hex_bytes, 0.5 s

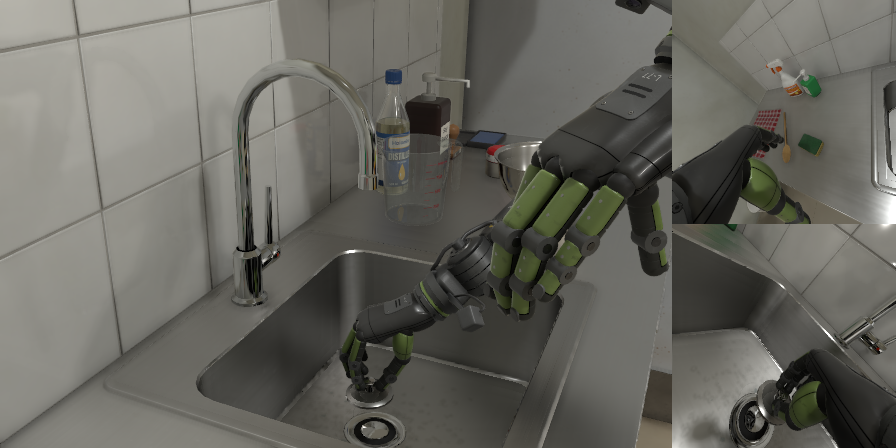R 46 605 882, -19 98 1, -98 -19 0, 14, tips 15 33 124, 21 61 125, 4 62 125, -12 56 122, -28 58 109. L 160 218 440, 0 100 0, 95 0 32, 96, tips 15 12 123, 21 -106 124, 4 -106 125, -13 -107 122, -28 -104 102. Camera 697, 0 38 92, 100 1 0

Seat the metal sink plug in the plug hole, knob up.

7D37419BC81D80B7CBFEC800800800800800800800800800800800800800800800800800800800800800000800800800800800800800800800800800800800800800
